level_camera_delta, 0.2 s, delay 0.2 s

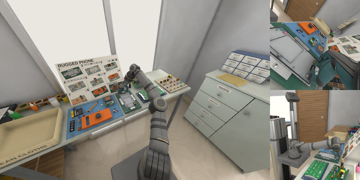R -93 484 554, 0 100 -1, -92 0 -39, 5, tips 15 26 90, 15 50 92, 5 36 58. Base. Camera 1351, 0 63 78, 100 0 0

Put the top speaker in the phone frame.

R500500500500500500504t500497500i500503500m500500500 B500500500
